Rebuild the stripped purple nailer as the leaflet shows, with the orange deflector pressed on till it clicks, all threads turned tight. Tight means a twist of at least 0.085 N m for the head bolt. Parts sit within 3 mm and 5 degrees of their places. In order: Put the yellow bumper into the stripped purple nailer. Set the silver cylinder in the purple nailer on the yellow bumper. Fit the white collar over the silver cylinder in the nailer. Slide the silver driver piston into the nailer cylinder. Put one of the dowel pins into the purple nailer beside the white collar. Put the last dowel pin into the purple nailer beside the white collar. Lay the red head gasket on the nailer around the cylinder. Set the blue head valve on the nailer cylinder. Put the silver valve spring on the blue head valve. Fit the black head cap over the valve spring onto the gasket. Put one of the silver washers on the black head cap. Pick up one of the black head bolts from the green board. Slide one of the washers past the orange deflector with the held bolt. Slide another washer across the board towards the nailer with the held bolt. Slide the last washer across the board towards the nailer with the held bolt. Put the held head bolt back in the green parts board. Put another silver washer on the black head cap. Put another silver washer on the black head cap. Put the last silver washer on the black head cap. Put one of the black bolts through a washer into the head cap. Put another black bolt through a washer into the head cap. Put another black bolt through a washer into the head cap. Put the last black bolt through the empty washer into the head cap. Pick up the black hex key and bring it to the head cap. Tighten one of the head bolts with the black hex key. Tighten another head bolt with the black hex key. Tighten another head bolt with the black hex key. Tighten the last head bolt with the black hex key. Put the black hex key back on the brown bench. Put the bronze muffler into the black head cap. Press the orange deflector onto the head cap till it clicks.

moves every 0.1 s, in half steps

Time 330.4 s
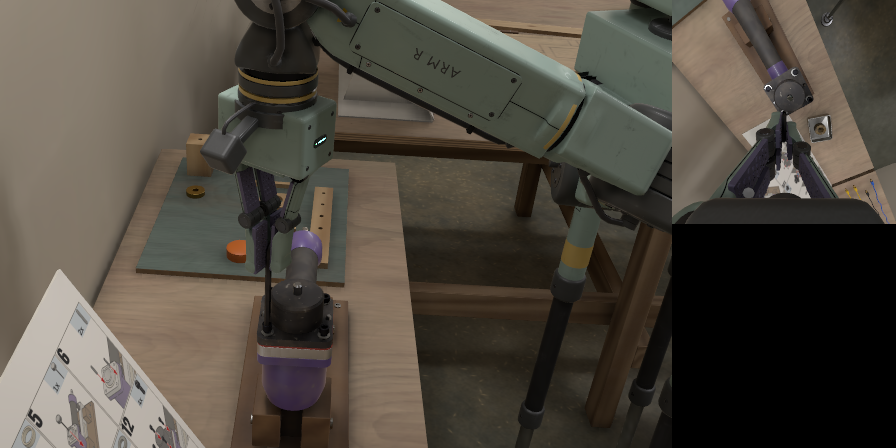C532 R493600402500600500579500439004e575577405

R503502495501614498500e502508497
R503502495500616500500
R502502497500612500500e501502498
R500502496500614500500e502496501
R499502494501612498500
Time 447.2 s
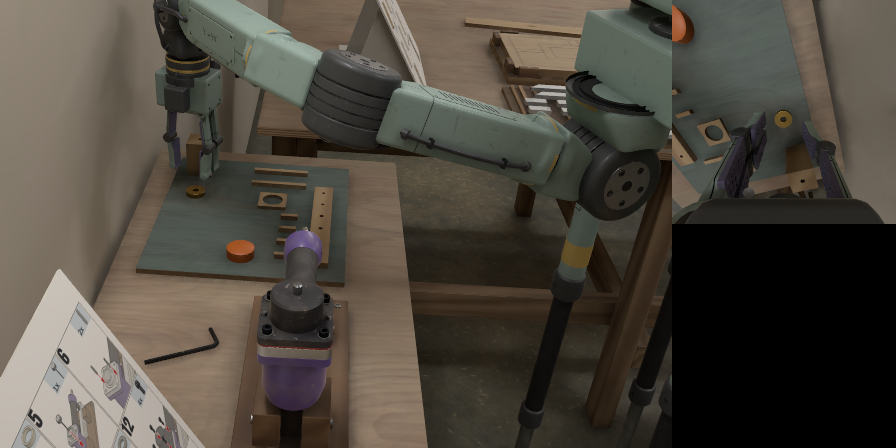C532 R456648535501600500406501534046e512588463

R498526511
R499520502
hold
hold
hold
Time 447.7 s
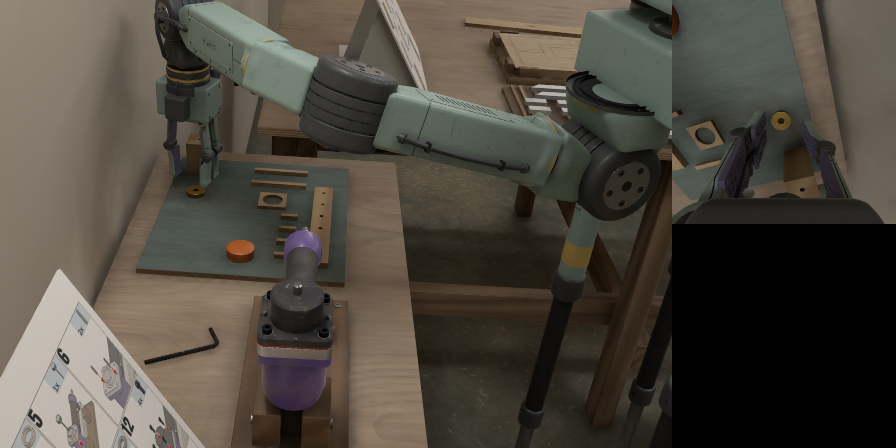C532 R455651536500600501406500534046e511590464

R503508499499500502500
R506516499
R506522499
R504524500
R503522502
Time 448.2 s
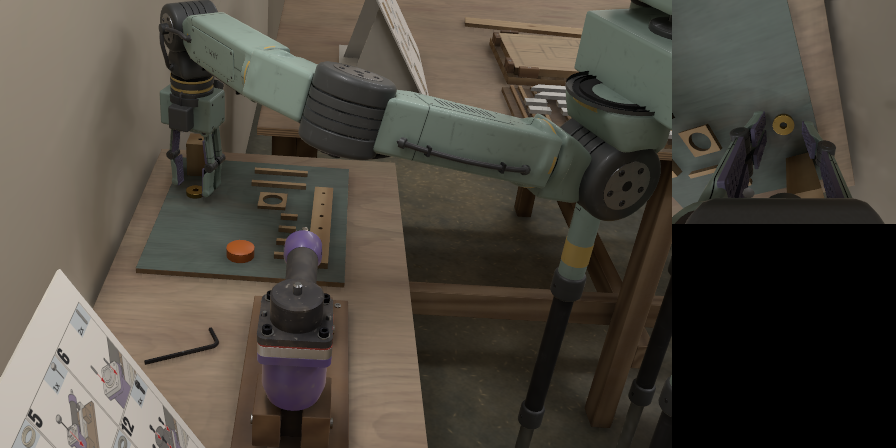C532 R457656535500600500406500534046e511592463

R502518501
R500512500
R500508500
hold
hold
R500500500500500500474
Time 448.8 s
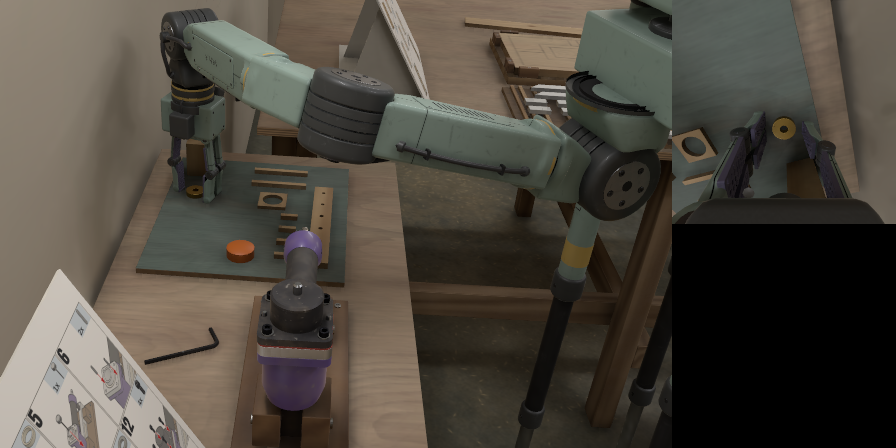C532 R457658536500600500406500534046e510593463

hold
hold
hold
hold
hold
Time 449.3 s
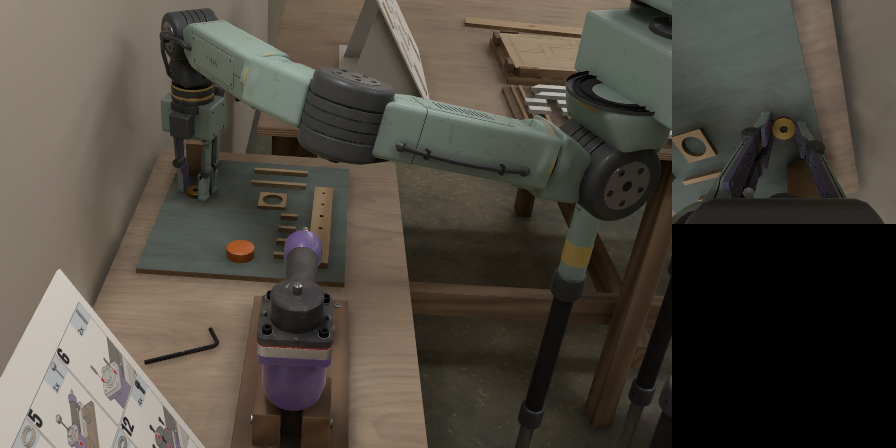C532 R457658536500600500406500534029e510593463

hold
hold
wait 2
R500490500500500500490
R500478500
R500464500
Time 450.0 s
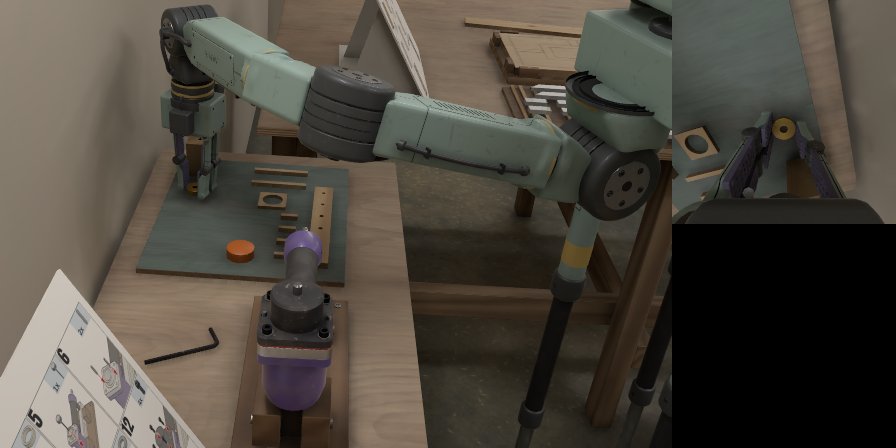C532 R457656536500600500406500534028e511592463

R501452498
R500432496
R502416489
R508410472
R515414450
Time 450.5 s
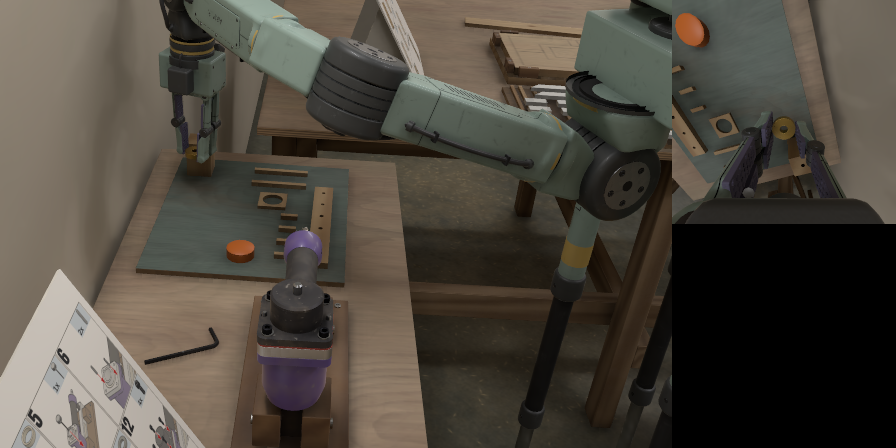C532 R457640534499600500406499534028e514584462

R523428427e528476442
R527440413e531486430
R530452405e539486425
R532462402
R533470397
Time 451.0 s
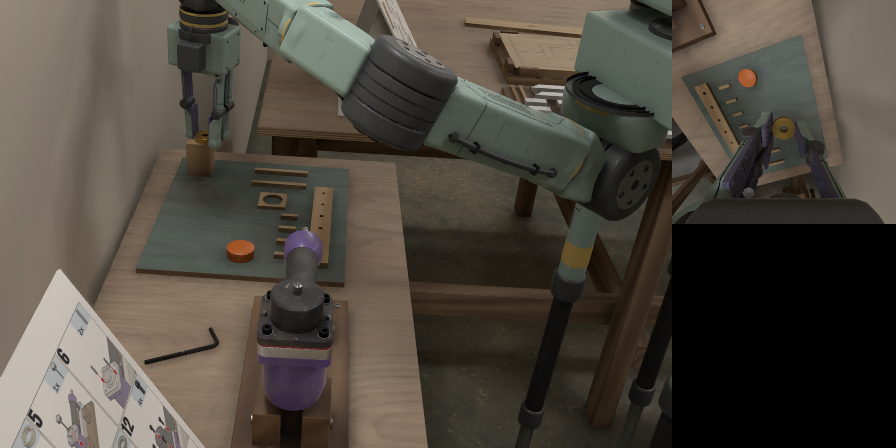C532 R465622510499600500406499534028e524578443

R533474397
R533478397
R534478396
R534478396
R532476395498498499500
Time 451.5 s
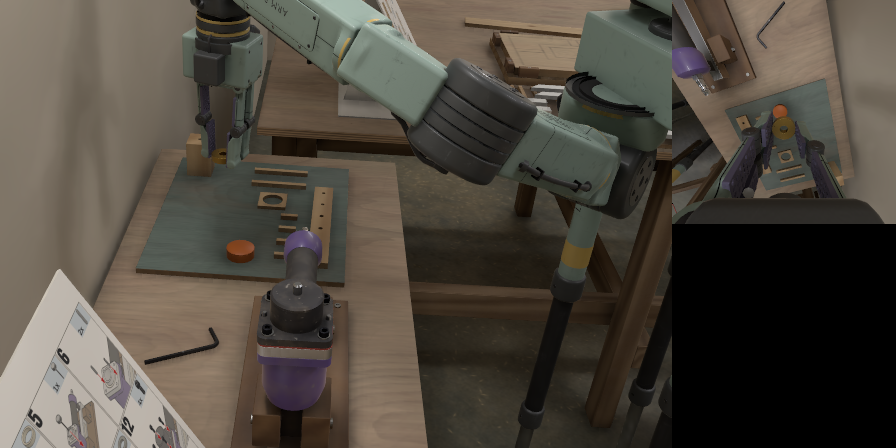C532 R474615483499600500406499534028e540577424

R532476395
R533476397
R533478397
R535476394499500497500e569492463
R534476396e567490470
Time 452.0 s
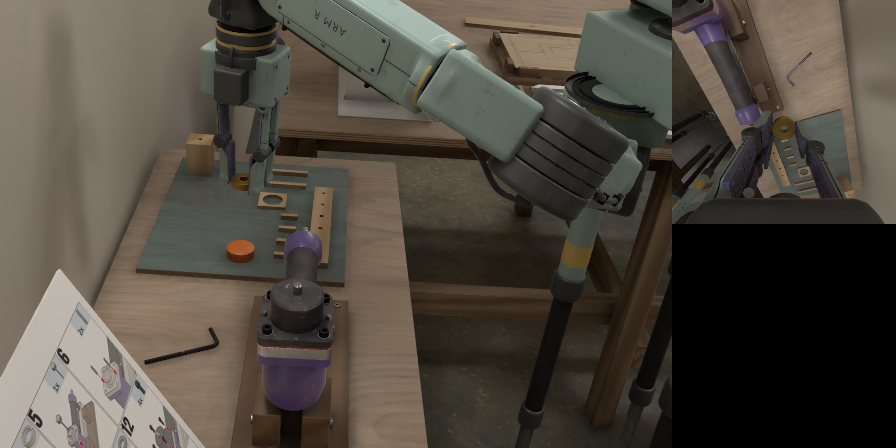C532 R483609455499600500406499534028e557577411

R533476397e562496474
R531478396
R533478397
R533480397
R536482397
